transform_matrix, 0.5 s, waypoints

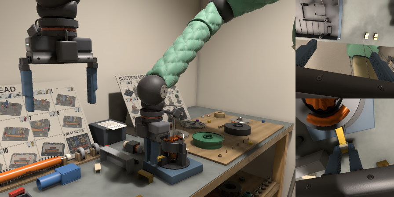R 530 124 885, 0 0 -100, -100 0 0, 16. L 456 408 1106, 0 0 -100, 0 -100 0, 110. Base. Camera -29 580 1204, 77 -61 -18, -62 -79 1
right matrix: 0.002 -1.000 0.000 0.530 -1.000 -0.002 0.000 0.124 0.000 0.000 -1.000 0.885; gripper: 0.016
left matrix: 1.000 0.000 -0.002 0.456 0.000 -1.000 0.000 0.408 -0.002 0.000 -1.000 1.106; gripper: 0.110
base: 0.000 0.000 0.000

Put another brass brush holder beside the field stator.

right matrix: 0.003 -1.000 0.000 0.530 -1.000 -0.003 0.001 0.103 -0.001 0.000 -1.000 0.885; gripper: 0.000
left matrix: 1.000 0.000 -0.002 0.456 0.000 -1.000 -0.001 0.407 -0.002 0.001 -1.000 1.107
